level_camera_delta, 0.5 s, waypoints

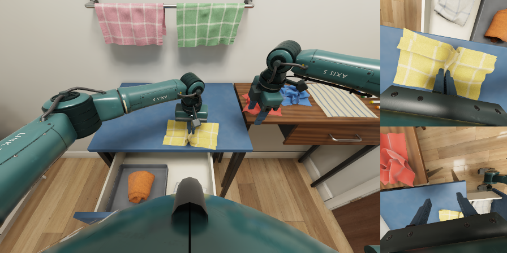R 227 380 402, -1 100 9, 7 9 -99, 61. L 5 477 406, 0 100 0, -100 0 7, 3. Base. Head 0 48. Camera 666, 0 74 67, 100 0 0

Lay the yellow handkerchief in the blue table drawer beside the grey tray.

R500500500 L499374497499493500502 B500500500 E500500
